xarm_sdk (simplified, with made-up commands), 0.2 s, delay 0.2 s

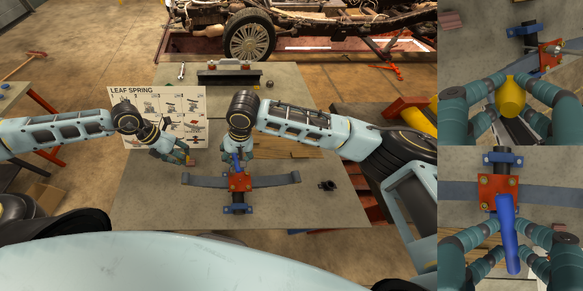R 393 14 286, 0 0 -100, -27 96 0, 11, tips 18 -17 131, 19 11 130, -19 15 131, -19 -13 130. L 365 194 268, 6 -47 -88, -2 -88 47, 6, tips 19 11 130, 19 -12 129, -19 -11 130, -19 11 129. Base. Head 12 57. Camera 122 16 774, 53 11 -84, 20 -98 0
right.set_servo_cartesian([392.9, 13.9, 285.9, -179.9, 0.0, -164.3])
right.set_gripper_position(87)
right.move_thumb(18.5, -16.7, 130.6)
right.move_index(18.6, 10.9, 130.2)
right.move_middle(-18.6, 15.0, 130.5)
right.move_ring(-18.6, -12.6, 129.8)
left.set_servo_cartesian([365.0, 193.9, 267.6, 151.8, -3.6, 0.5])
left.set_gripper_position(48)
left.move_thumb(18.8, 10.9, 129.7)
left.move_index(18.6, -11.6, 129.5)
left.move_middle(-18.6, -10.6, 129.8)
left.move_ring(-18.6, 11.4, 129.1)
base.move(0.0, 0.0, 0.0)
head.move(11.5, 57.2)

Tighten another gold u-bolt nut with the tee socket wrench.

right.set_servo_cartesian([392.5, 14.0, 286.4, -180.0, -0.1, -105.1])
right.set_gripper_position(4)
right.move_thumb(18.0, 12.1, 114.8)
right.move_index(18.6, -23.3, 107.2)
right.move_middle(-19.6, -27.0, 98.6)
right.move_ring(-18.6, 21.5, 106.8)
left.set_servo_cartesian([364.9, 193.9, 267.7, 151.9, -3.6, 0.5])
left.set_gripper_position(0)
left.move_thumb(17.4, -11.7, 116.9)
left.move_index(21.6, 24.4, 102.5)
left.move_middle(-15.6, 25.4, 102.8)
left.move_ring(-15.6, -23.6, 104.1)
base.move(0.1, -0.1, 0.0)
head.move(11.4, 57.2)
